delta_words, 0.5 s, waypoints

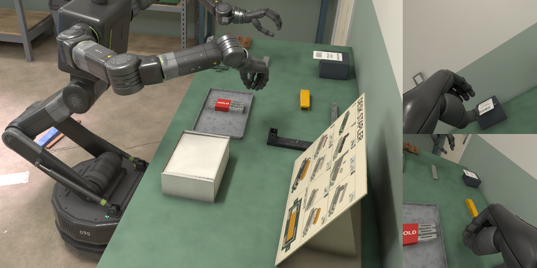R 167 695 1334, 5 98 20, 75 -17 64, 0, tips 15 41 124, 21 51 126, 4 49 125, -12 51 122, -27 53 109. L 301 672 1762, 73 61 -30, -60 79 13, 24, tips 15 -27 124, 21 -66 125, 4 -66 125, -12 -66 122, -27 -69 109. Base. Camera 845, 1 56 83, 100 -1 0

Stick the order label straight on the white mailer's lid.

R near 1 tipaway 0t501503499i499496498m500499500r500501500l500500500 L up 1 near 1 tipaway 0t501500499i500500500m500500500r500500500l500500500 B502523499
